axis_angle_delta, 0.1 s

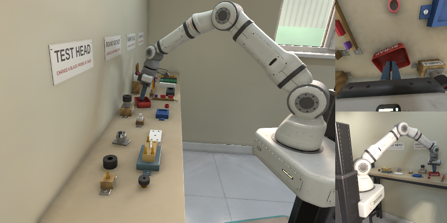R 565 -480 43, 24 -5 -97, 23 97 1, 5. Base. Camera 668 615 378, -20 -92 -35, -98 19 5

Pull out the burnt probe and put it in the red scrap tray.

position: 0.0 0.1 -0.4; rotation: -0.11 0.00 -0.99 0.3; gripper: 0.0
base: 0.0 0.0 0.0
